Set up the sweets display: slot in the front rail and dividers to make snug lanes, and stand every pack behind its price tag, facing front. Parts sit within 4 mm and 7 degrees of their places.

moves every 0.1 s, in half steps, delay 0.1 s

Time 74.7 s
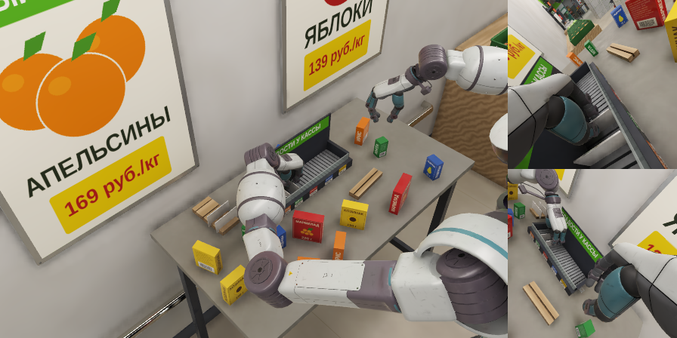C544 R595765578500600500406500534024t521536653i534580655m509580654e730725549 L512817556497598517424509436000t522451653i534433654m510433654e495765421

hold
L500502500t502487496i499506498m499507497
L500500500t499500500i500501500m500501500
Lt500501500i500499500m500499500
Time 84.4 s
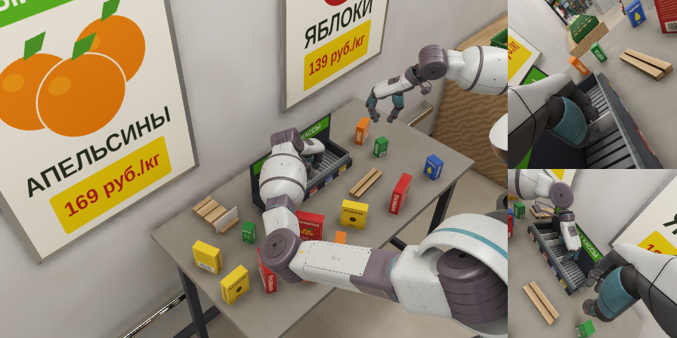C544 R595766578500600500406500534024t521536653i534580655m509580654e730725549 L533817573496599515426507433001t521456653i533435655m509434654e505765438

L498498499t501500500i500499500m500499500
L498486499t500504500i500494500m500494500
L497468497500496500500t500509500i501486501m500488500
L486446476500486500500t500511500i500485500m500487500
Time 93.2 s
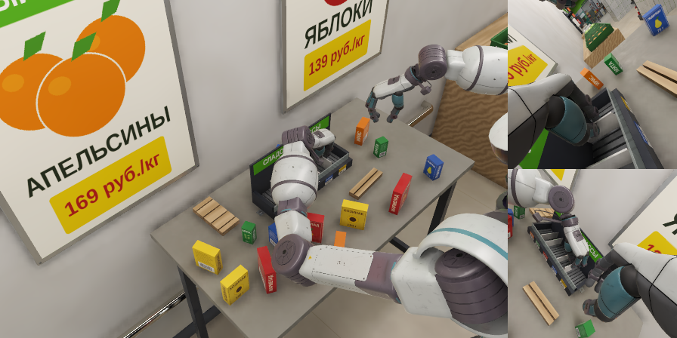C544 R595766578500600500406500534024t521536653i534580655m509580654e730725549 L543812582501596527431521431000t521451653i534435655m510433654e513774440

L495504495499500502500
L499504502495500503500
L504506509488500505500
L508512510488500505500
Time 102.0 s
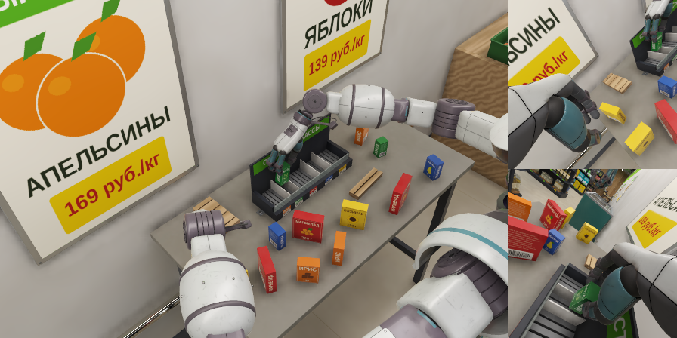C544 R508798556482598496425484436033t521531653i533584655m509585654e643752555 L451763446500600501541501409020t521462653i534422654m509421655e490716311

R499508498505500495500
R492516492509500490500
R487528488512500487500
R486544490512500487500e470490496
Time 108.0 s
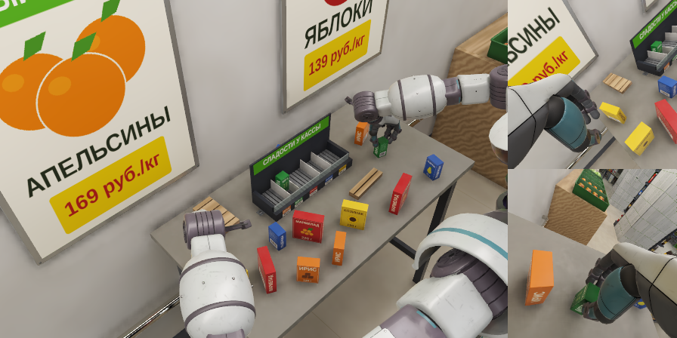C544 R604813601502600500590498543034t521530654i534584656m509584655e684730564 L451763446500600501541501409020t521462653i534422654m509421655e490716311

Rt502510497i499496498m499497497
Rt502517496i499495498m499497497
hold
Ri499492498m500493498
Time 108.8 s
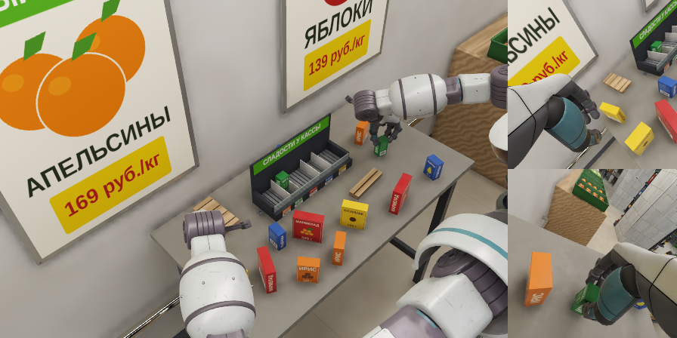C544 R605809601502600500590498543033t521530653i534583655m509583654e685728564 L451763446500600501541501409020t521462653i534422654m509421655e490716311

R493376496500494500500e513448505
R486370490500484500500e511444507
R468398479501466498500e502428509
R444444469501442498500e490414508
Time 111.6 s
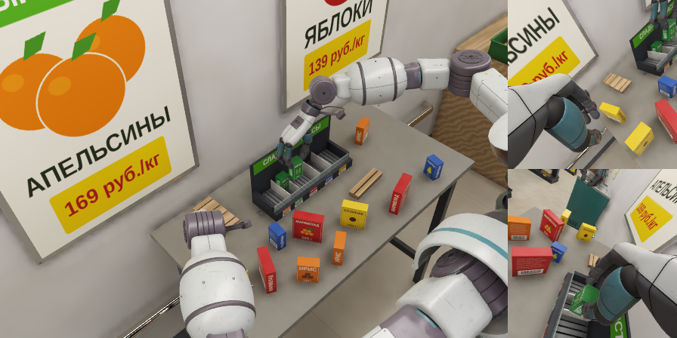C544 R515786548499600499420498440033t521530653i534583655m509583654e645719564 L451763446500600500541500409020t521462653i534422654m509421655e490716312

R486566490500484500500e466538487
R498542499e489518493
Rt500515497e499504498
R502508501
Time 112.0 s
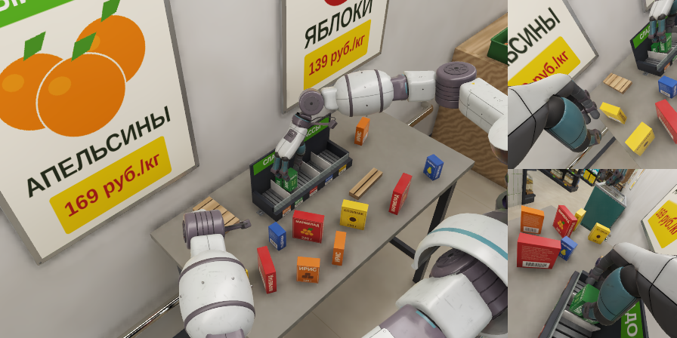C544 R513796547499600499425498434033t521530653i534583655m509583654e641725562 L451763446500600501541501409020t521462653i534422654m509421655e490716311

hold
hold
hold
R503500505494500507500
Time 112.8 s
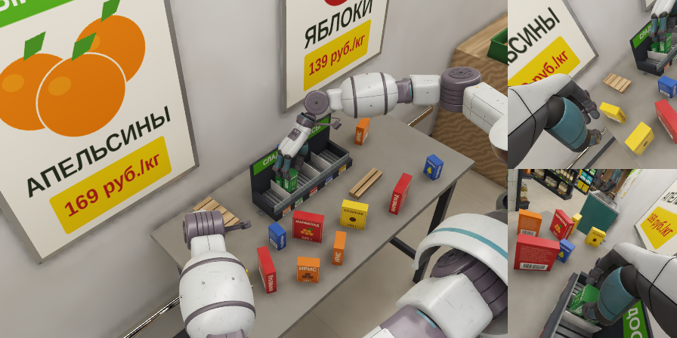C544 R514796548490599491424487436033t521530653i534583655m509584654e647730563 L451763446500600501541501409020t521462653i534422654m509421655e490716311

R507504506497500503500
R496510499505500495500
R488516491511500488500
R485532486514500487500e462480496
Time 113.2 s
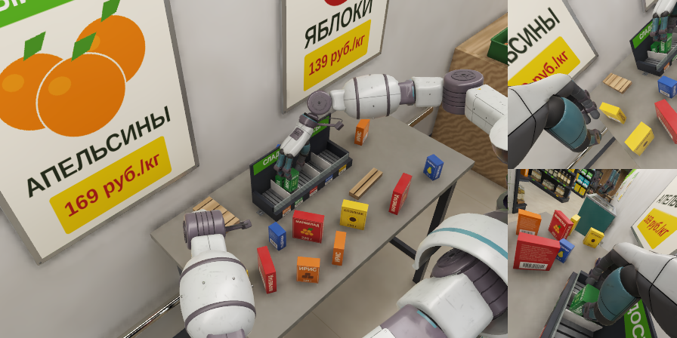C544 R515798549491599492424488436033t521530653i534583655m509584654e648731563 L451763446500600501541501409020t521462653i534422654m509421655e490716311

R486548490513500489500e464492495
R480542507510500494500e465504491
R475524525e468508490
R476508529e475506492
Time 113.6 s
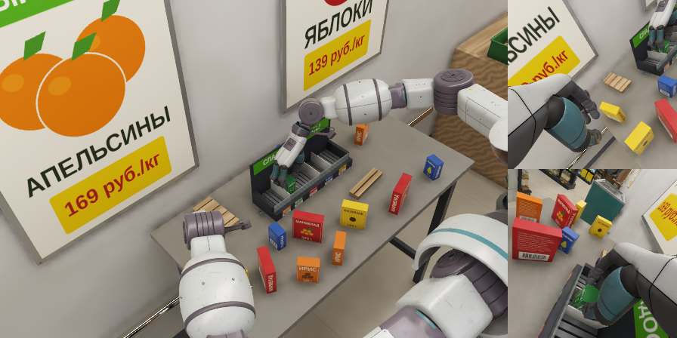C544 R511806549497600499423498436033t521530653i534583655m509584654e640730561 L451763446500600500541500409020t521462653i534422654m509421655e490716312

R485510519e481508493
R492510508e490506497
hold
hold
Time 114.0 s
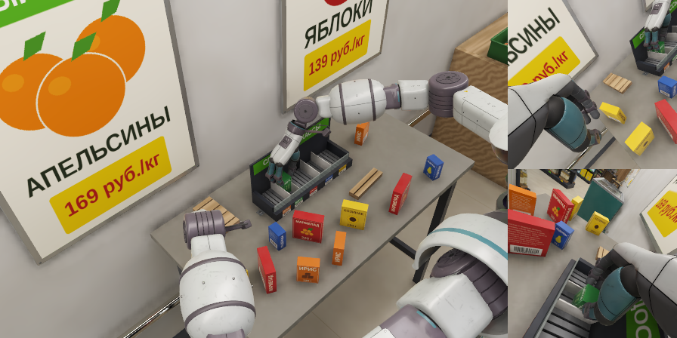C544 R508807552497600499423497436033t520530653i534583655m509584654e636731560 L451763446500600501541501409020t521462653i534422654m509421655e490716311

hold
Rt502515497
Rt501508499i500496499m500497499
R500500500t499500500i500499500m500499500
Rt500499500i500501500m500501500
hold
Rt500500499i500501500m500501500
Rt500499500i500502500m500501500
R500490500t500495500i500506500m500506500
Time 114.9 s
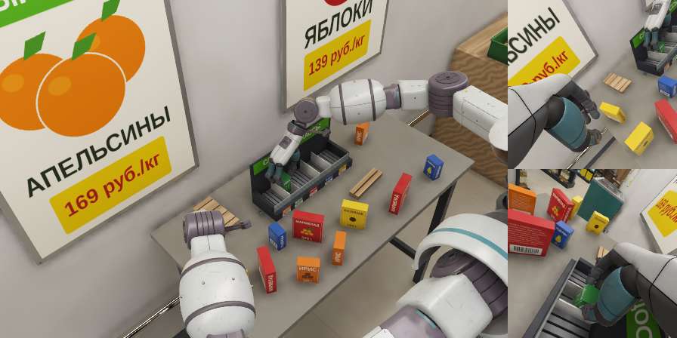C544 R508807552497600500423498436037t520528653i534584655m509585655e636731560 L451763446500600501541501409020t521462653i534422654m509421655e490716311

R499478498500498500500t501492500i500510500m500510500
R496462483500486500500t501490500i500511500m500511500
R495450457499466502500t501490500i500511500m500510500
R491450432501446504500t500491500i500510500m500509500e456488486
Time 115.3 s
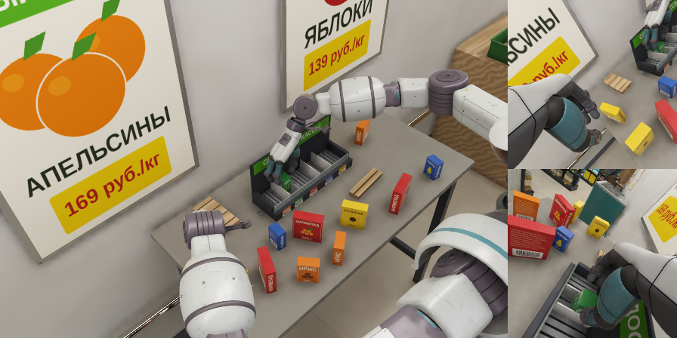C544 R508802550497600499428497431057t521519653i534595655m509596655e636730560 L451763446500600501541501409020t521462653i534422654m509421655e490716311

R489464415501432504500t500495500e439494480
R487480406501426502500e425500472
R488496404499424502500e416508466
R485496405499424502500e414504459
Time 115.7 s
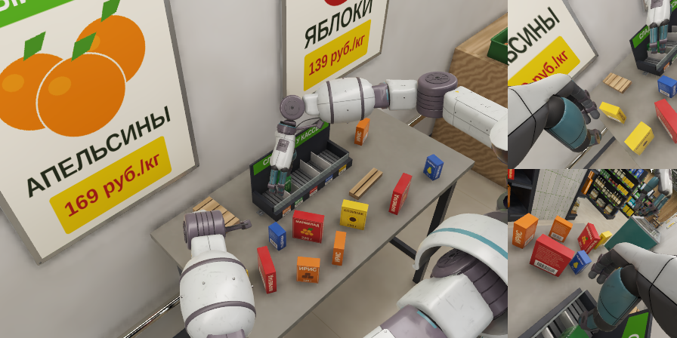C544 R506795533494600498466496406071t521512653i534603655m509603655e625729557 L451763446500600500541500409020t521462653i534422654m509421655e490716312

R485498405501424502500e411502452
R486506403501424502500e410504448
R486510403501424504500e409502443
R487518408501426502500e414502440
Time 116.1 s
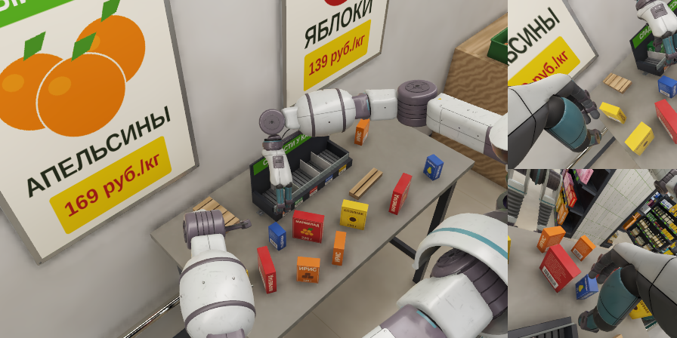C544 R503796512491599495525497403071t521512653i534604655m509603655e605730546 L451763446500600500541500409020t521462653i534422654m509421655e490716312

R487528414501432502500e419506440
R491538432502448501500e437512448
R496538462500470500500
R500526485500486500500
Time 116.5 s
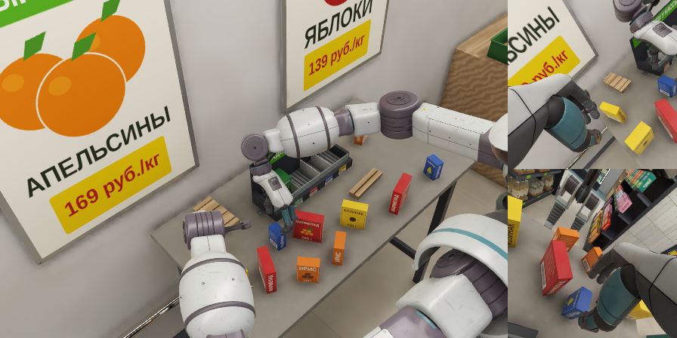C544 R500802498492599492558498419071t521512653i534604655m509603655e592732536 L451763446500600501541500409020t521462653i534422654m509421655e490716312

hold
R500504500
hold
hold
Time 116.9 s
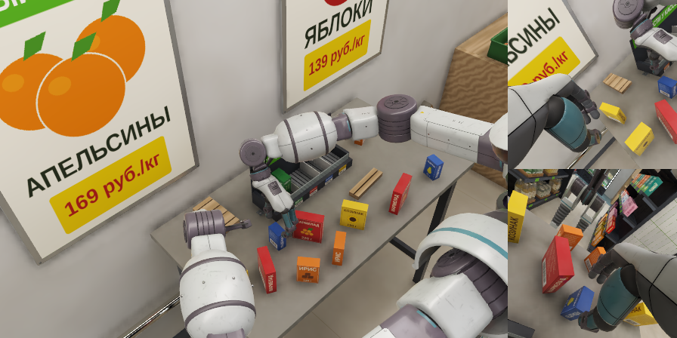C544 R501804498492599492560498420071t521512653i534604655m509603655e592733535 L451763446500600501541501409020t521462653i534422654m509421655e490716311

hold
hold
R500516500500504500500t500506500i500497500m500496500
R498532499500506500500t500509500i500493500m500493500
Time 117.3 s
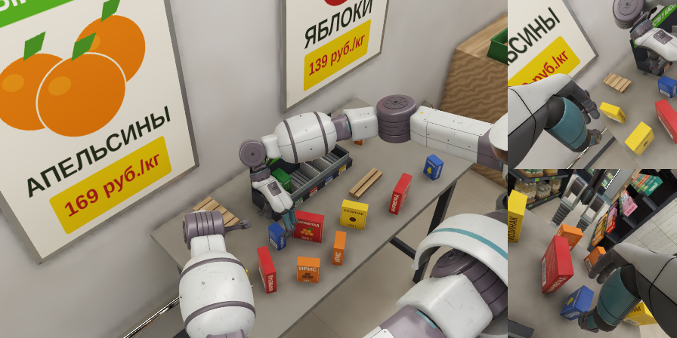C544 R500804498492599492560498420071t521512653i534603655m509603655e592733535 L451763446500600501541501409020t521462653i534422654m509421655e490716311

R498544499t500512500i500490500m500490500
R496540499t500511500i500489500m500489500
R498528499t500505500i500489500m500489500
R501514498t500498500i500499500m500499500e500500500
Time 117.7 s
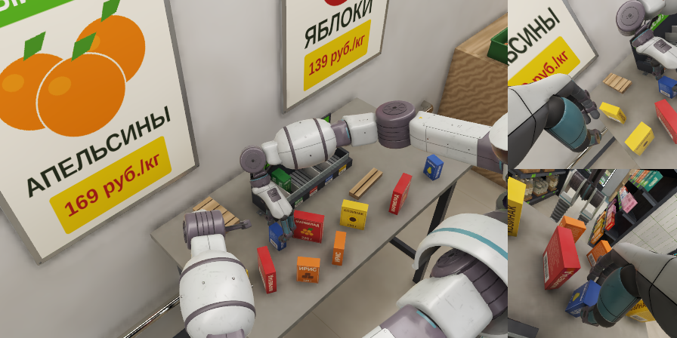C544 R500812498493599492558498418050t521523653i534593655m509593655e592737533 L451763446500600501541501409020t521462653i534422654m509421655e490716311

Rt501504499i499498499m499499499
Rt501512498i499498499m499498498
R500502500t502516498i499495499m500495498
Rt501514498
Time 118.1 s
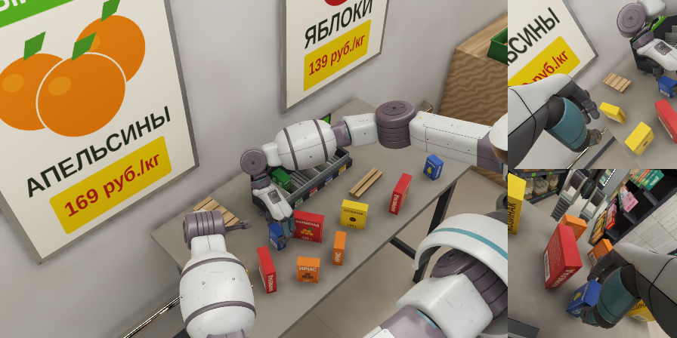C544 R500813498492599492558498418049t521523653i533592655m509592654e591737533 L451763446500600501541501409020t521462653i534422654m509421655e490716311

Rt501514498i500492499m500493499
R500492500
R500474500
R500442500
R502404501e507450520
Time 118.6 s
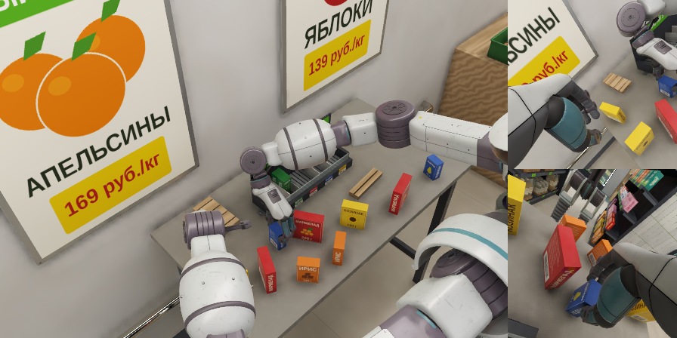C544 R500811498492599492558498418048t521523653i534592655m509592655e592736534 L451763446500600501541501409020t521462653i534422654m509421655e490716311

R507380514500508500500e521438532
R519374540500520500500e541436548
R534402575500536500500e573456562
R548444608498554499500e603478574
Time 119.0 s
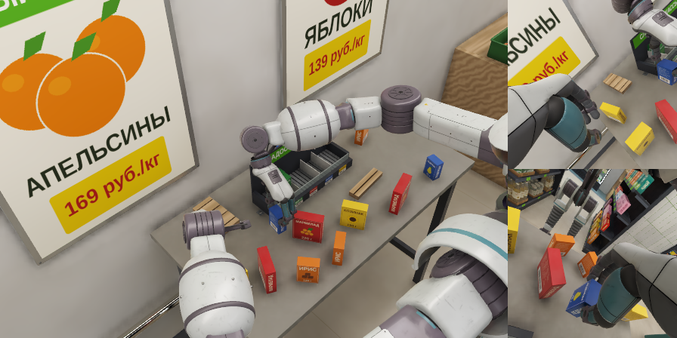C544 R502786502491599494550499414048t521523653i534592655m509592655e600723543 L451763446500600501541501409020t521462653i534422654m509421655e490716311

R557480631498564499500e622494577
R561498638498568499500e630502571
R559500637498570499500e631502561
R558498633498570499500e628498550
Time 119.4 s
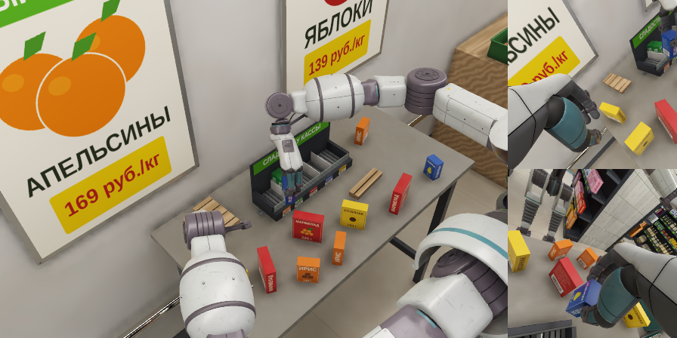C544 R513782528490599498509499400048t521523653i534592655m509592655e625722558 L451763447500600501541501409020t521462653i534422654m509421655e490716311

R560500633500568500500e624496540
R558500633500568500500e620494533
R558502635499568502500e613494525
R558504633499568502500e607494519
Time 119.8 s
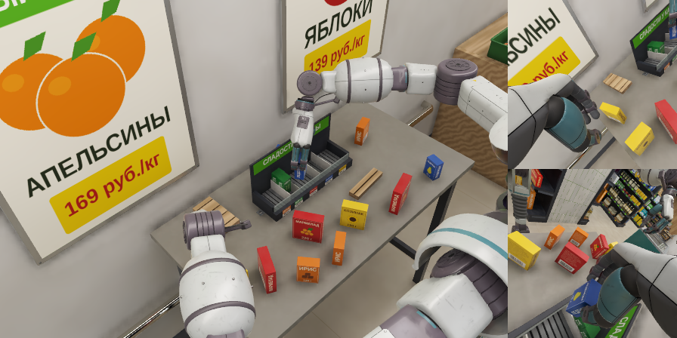C544 R524782551490600502467499406048t521523653i534592655m509592655e643721563 L451763446500600501541501409020t521462653i534422654m509421655e491716311

R553520623502562501500e590500511
R544552602502552501500e567514505
R530572568500534500500e541524500
R514564533500518500500
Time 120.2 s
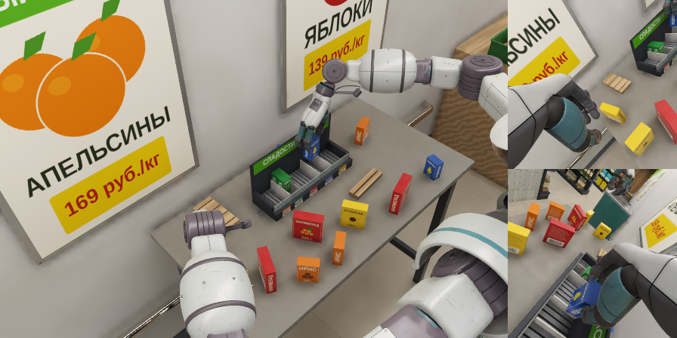C544 R534786576492600506430498428048t521523653i534592655m509592655e660722566 L451763446500600501541501409020t521462653i534422654m509421655e490716311

R502540509
R498518499
hold
hold
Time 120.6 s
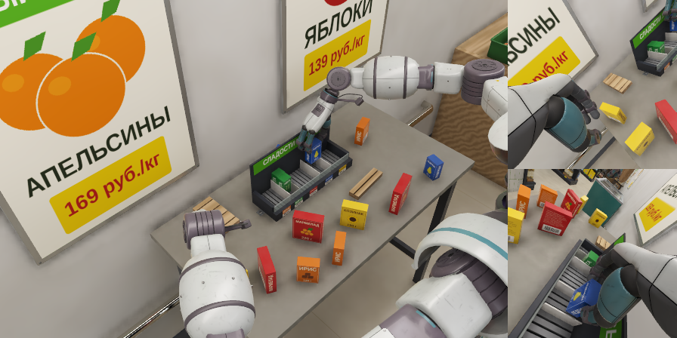C544 R536795581493600506425498434048t521523653i534592655m509592655e663725566 L451763446500600501541501409020t521462653i534422654m509421655e490716311

R500500500502500501500
hold
R500500500
hold
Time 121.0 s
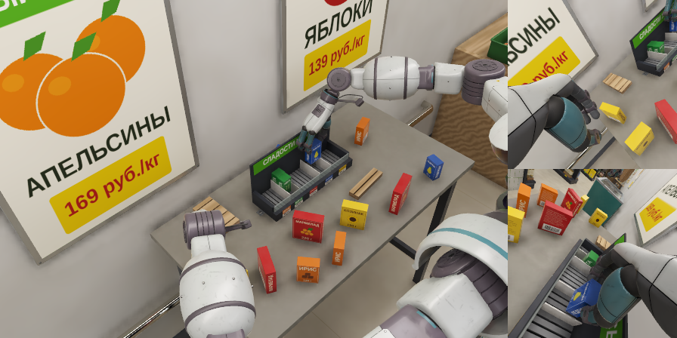C544 R536795581492599507425499434048t521523653i534592655m509592655e663725566 L451763446500600501541501409020t521462653i534422654m509421655e490716311

R503502503497498505500
R505506505493498511500
R508510508491498512500
R506508510491498512500
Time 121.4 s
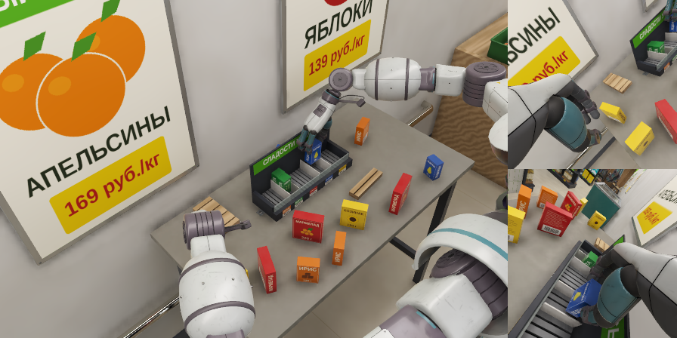C544 R537796581488599504426494434048t521523653i534592655m509592655e664727565 L451763446500600501541501409020t521462653i534422654m509421655e490716311

R508506508494498509500
R505508505
R501510498505500495500
R492516492509502490500
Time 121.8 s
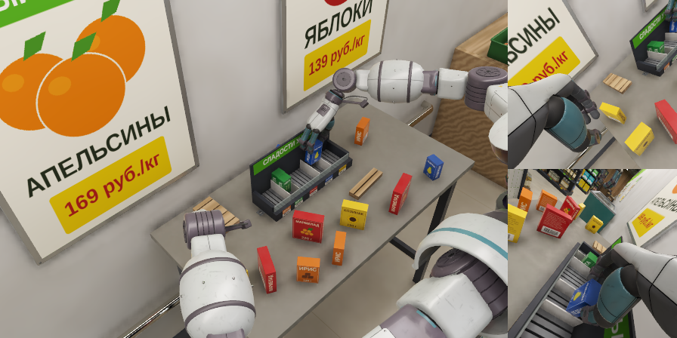C544 R538798582484599501427489433048t521523653i534592655m509592655e666731565 L451763446500600501541501409020t521462653i534422654m509421655e490716311

R488530491509500490500e477492500
R489546493506500491500e478502498
R495548497505500495500e485510496
R499534498e493512496
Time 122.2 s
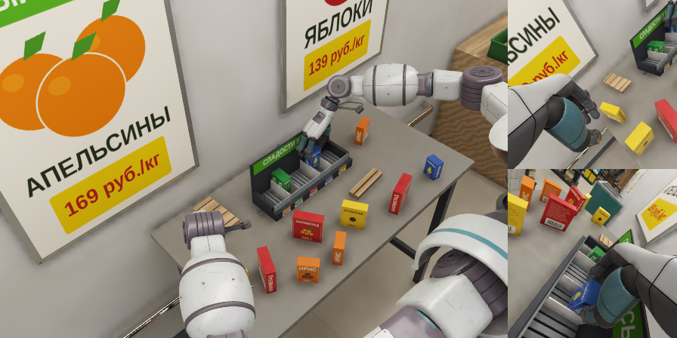C544 R536805581490599506426496433048t521523653i534592655m509592655e662730565 L451763446500600500541500409020t521462653i534422654m509421655e490716311

R502516501e499506498
hold
hold
hold
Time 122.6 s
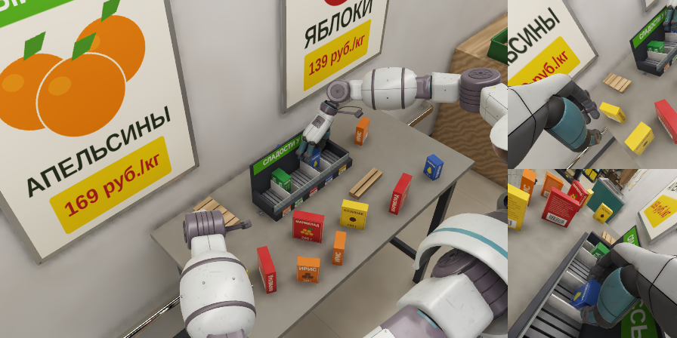C544 R536808581490599507426497433048t521523653i534592655m509592655e661732564 L451763446500600501541501409020t521462653i534422654m509421655e490716311

R500502500
Rt501507499i499496499m500496499
R500500500t501500500i500500501m500499500
Rt500499500i500501500m500501500
hold
Rt500499500i500501500m500501500
Ri500501500m500502500
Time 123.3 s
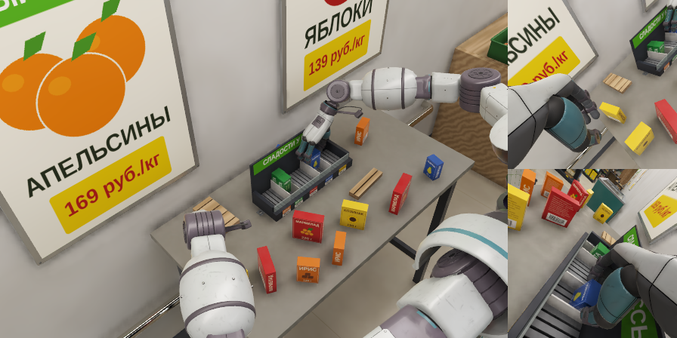C544 R536808581490599507426497433051t521521653i534593655m509593655e662732564 L451763446500600501541501409020t521462653i534422654m509421655e490716311

R500490500t500495500i500506500m500506500
R500476500t500492500i500508500m500508500
R511454499500504500500t501492500i500509500m500509500
R530436497500514500500
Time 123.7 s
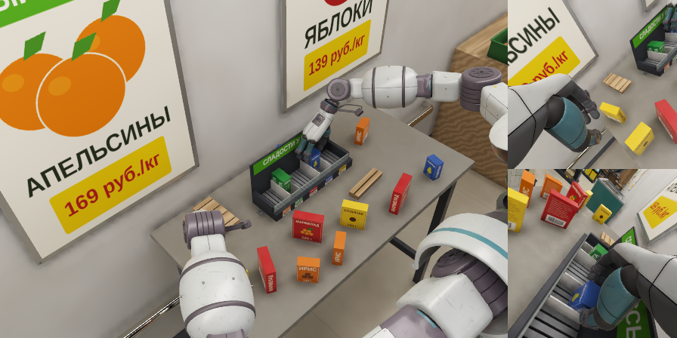C544 R536805581490599507426497433064t521516653i534600655m509600655e662731564 L451763446500600501541501409020t521462653i534422654m509421655e490716311

R564438494498530499500e595456508
R601462491496548501500e638456501
R629490488494558500500e664460489
R638500486494564500500
